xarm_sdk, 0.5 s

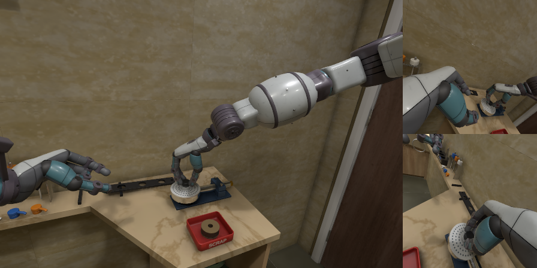R 619 -174 87, -1 0 -100, 87 49 -1, 17, tips 20 39 153, 34 77 155, 8 77 154. L 577 90 194, -13 -86 -50, -98 18 -4, 29, tips 22 -24 153, 22 -92 155, 8 -54 93. Base. Camera 98 157 476, 76 -56 -33, -57 -82 6
right.set_servo_cartesian([619.4, -173.6, 87.1, -179.5, -0.3, 119.3])
right.set_gripper_position(124)
right.move_thumb(20.4, 39.4, 153.3)
right.move_index(33.8, 76.9, 155.1)
right.move_middle(8.2, 77.4, 154.1)
left.set_servo_cartesian([576.5, 90.5, 193.9, -175.2, -60.0, -104.4])
left.set_gripper_position(209)
left.move_thumb(21.9, -23.6, 153.4)
left.move_index(22.0, -92.4, 155.1)
left.move_middle(8.4, -54.2, 92.8)
base.move(0.0, 0.0, 0.0)

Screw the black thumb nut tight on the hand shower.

right.set_servo_cartesian([621.3, -171.6, 86.5, -180.2, 0.2, 65.3])
right.set_gripper_position(16)
right.move_thumb(25.3, 62.4, 145.2)
right.move_index(31.8, 63.9, 150.1)
right.move_middle(8.0, 68.3, 150.6)
left.set_servo_cartesian([576.6, 90.7, 193.6, -175.3, -60.0, -104.3])
left.set_gripper_position(208)
left.move_thumb(22.5, -23.1, 153.4)
left.move_index(21.9, -92.2, 155.1)
left.move_middle(8.8, -54.5, 92.9)
base.move(-0.1, 0.1, 0.0)
